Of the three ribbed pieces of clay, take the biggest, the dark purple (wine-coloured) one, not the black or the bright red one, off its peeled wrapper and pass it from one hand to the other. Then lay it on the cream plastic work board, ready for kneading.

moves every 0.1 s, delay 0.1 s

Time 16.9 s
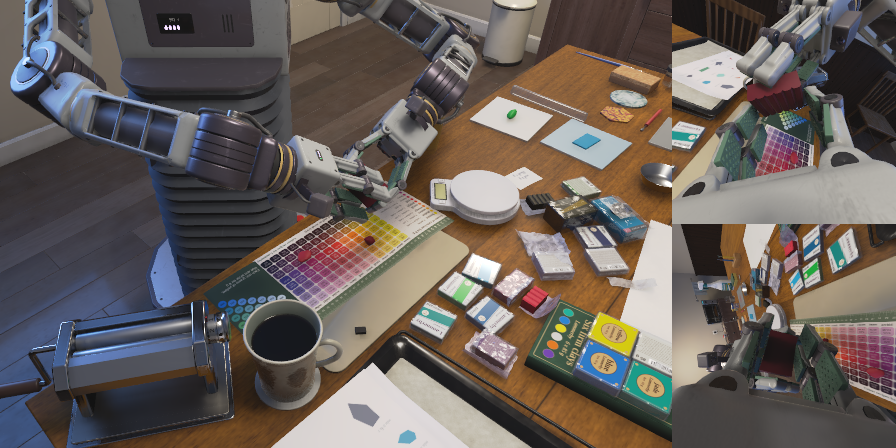C542 R510617397574557537439579501037e392597441 L510623410442532425426441533070e566626549

hold
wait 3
R498499501 L502496504
R498499501499500500500 L505494509500500499500
L511491517
L516488523501500499500e492501520
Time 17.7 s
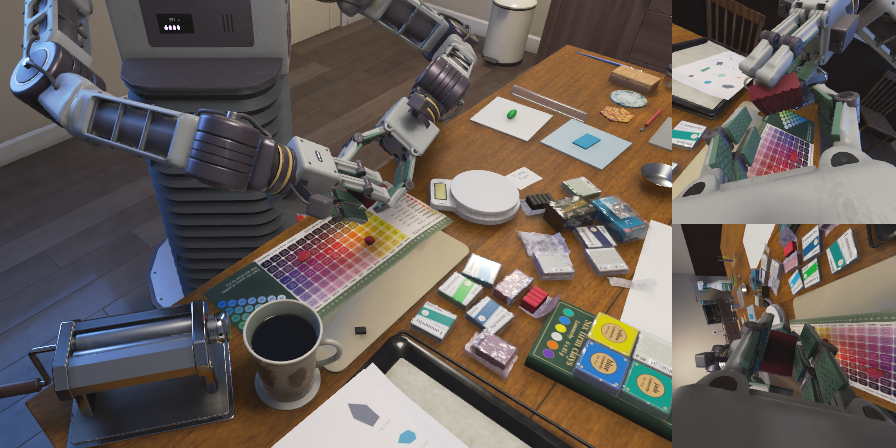C542 R510617396574557537439579501037e392598441 L511622412442532425426441532079e566627550

R500499501498500500500 L521485525505500496500e499493516
R501501499495499501500 L524482523509500493500e508485507
R503505498490498501500 L524479517511500491500e515479496
R504508497485497501500 L522478510511500491500
R505510496482496502500 L516482505509500493500
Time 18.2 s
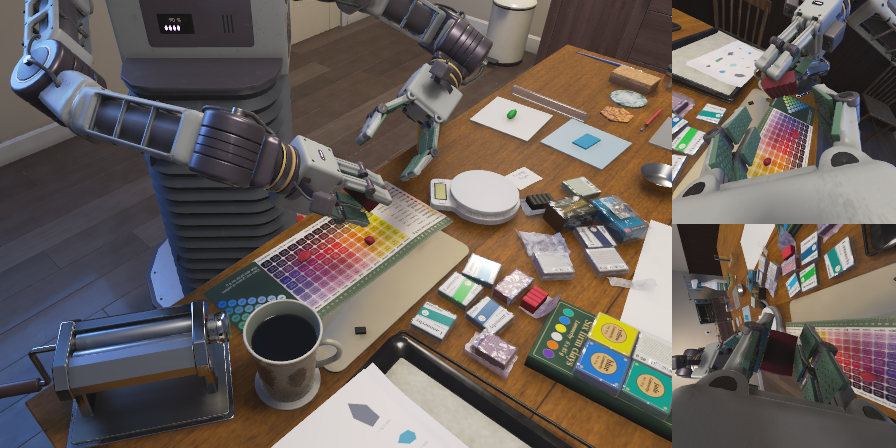C542 R511618396572560534438578494037e392597441 L523615423445544429421445526079e566623557

R505511496482496502500 L510487502507500495500
R505511496482496502500 L504492501
R504511496482496501500
R504510497482496501500
R504511497481497502500
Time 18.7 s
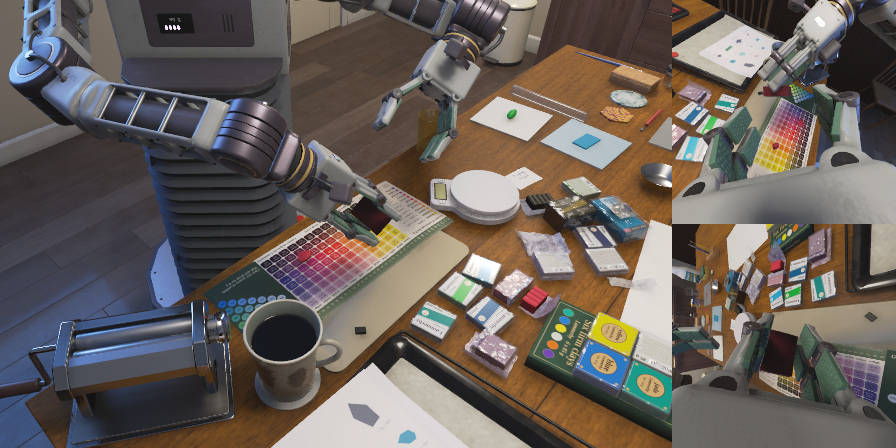C542 R514625393569570518437570465037e392596440 L528610424449555434417448521079e571617553

R504511497481497502500
R504512497482496501500
R503512497482496501500
R503512498482496502500e499504501
R503511499482496502500e499504501
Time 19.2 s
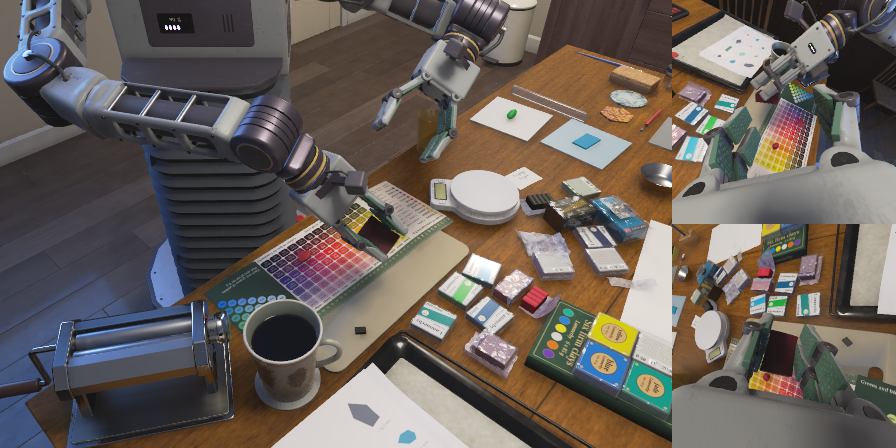C542 R517632391566575498439552441037e390596440 L528610424449555434417448521079e571617553

R503512499482496502500
R502512497482496501500
R502513498482496501500
R501513498482496502500
R501512499482496502500
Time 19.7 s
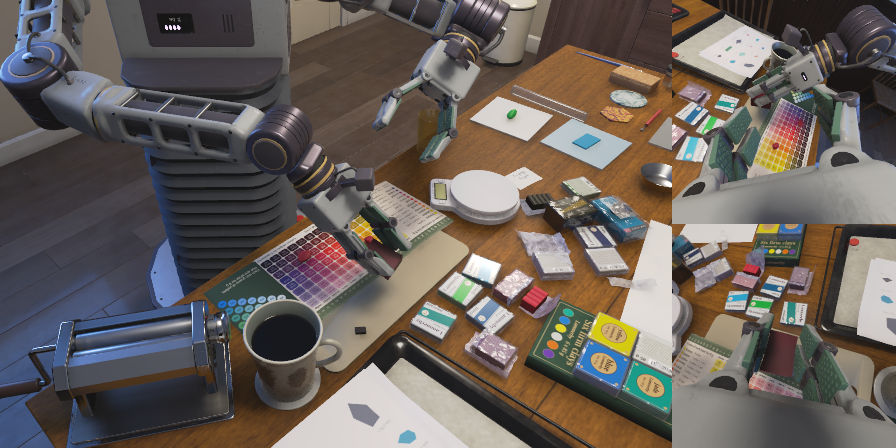C542 R519639389565573478443528423037e388597440 L528610424449555434417448521079e571617553

R501511499482497501500
R501511500483497501500
R501508501488497501500
R500504501492498501500
R499500501496499500500
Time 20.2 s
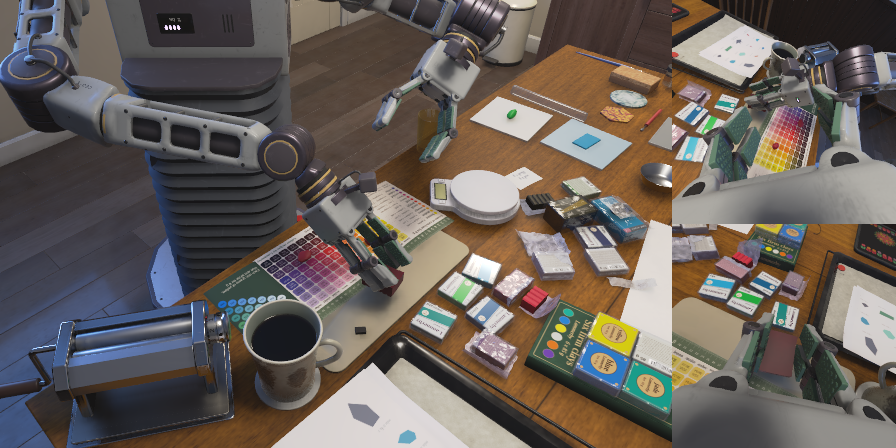C542 R520646388565566462447503415037e387599440 L528610424449555434417448521079e571617553

hold
hold
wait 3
L499500501
hold
hold
